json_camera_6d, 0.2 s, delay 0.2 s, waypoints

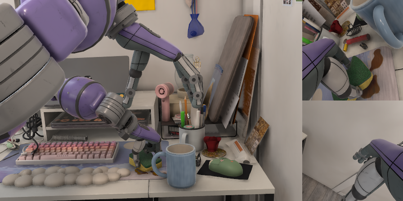R 17 0 627, 5 97 24, 100 -4 -3, 96, tips 15 -12 123, 21 106 124, 4 106 125, -13 107 122. L -12 184 1090, -4 89 46, -90 17 -40, 24, tips 13 -19 125, 14 -73 126, 6 -43 72, -10 -40 64. Camera 464, -5 -97 -24
{"right": {"position": [0.017, 0.000, 0.627], "rotation": [0.023, -0.243, 0.970, 0.999, -0.041, -0.034], "gripper": 0.096, "thumb": [0.015, -0.012, 0.123], "index": [0.021, 0.106, 0.124], "middle": [0.004, 0.106, 0.125], "ring": [-0.013, 0.107, 0.122]}, "left": {"position": [-0.012, 0.184, 1.090], "rotation": [0.434, 0.431, -0.791, -0.900, 0.171, -0.401], "gripper": 0.024, "thumb": [0.013, -0.019, 0.125], "index": [0.014, -0.073, 0.126], "middle": [0.006, -0.043, 0.072], "ring": [-0.010, -0.040, 0.064]}}

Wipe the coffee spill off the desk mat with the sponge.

{"right": {"position": [0.017, 0.000, 0.626], "rotation": [0.023, -0.243, 0.970, 0.999, -0.041, -0.034], "gripper": 0.096, "thumb": [0.015, -0.012, 0.123], "index": [0.021, 0.106, 0.124], "middle": [0.004, 0.106, 0.125], "ring": [-0.013, 0.107, 0.122]}, "left": {"position": [-0.009, 0.195, 1.054], "rotation": [0.442, 0.430, -0.787, -0.896, 0.166, -0.412], "gripper": 0.009, "thumb": [0.015, -0.025, 0.125], "index": [0.015, -0.062, 0.124], "middle": [0.006, -0.044, 0.072], "ring": [-0.010, -0.041, 0.064]}}
